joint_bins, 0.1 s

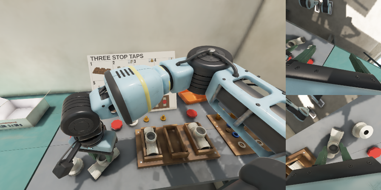R joints 131 9 -100 104 97 -80 122, 422 28 856, 1 0 -100, 49 87 0, 38. L joints 140 64 -80 134 -66 103 -106, 349 260 995, 0 0 -100, 0 100 0, 110. Torso joints 334. Base. Camera 217 -32 1247, 73 -29 -62, -37 -93 0

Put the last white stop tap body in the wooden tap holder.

134 129 131 128 134 125 125 1 128 128 128 128 128 128 128 255 128 128 128 128
